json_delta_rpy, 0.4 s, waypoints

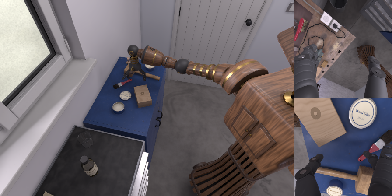R 479 -728 997, -1 11 -99, 88 -46 -6, 105, tips 0 -62 145, 23 100 132, 0 61 146, -23 99 133. L 509 688 1335, 0 0 -100, 0 -100 0, 126, tips 0 76 145, 23 -74 147, 0 -74 147, -23 -74 147. Camera 704 226 1925, -20 -61 -76, -95 32 -1

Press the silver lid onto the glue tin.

{"right": {"position": {"x": 51.4, "y": 18.7, "z": 20.3}, "rotation": {"roll": -0.8, "pitch": -6.7, "yaw": -24.1}, "grip": 0.84, "thumb": {"thumb_x": 0.0, "thumb_y": -0.1, "thumb_z": -0.5}, "index": {"index_x": 0.0, "index_y": 3.4, "index_z": -3.3}, "middle": {"middle_x": 0.0, "middle_y": 0.4, "middle_z": -0.1}, "ring": {"ring_x": 0.0, "ring_y": 3.9, "ring_z": -3.8}}, "left": {"position": {"x": -0.2, "y": 0.1, "z": 0.1}}}
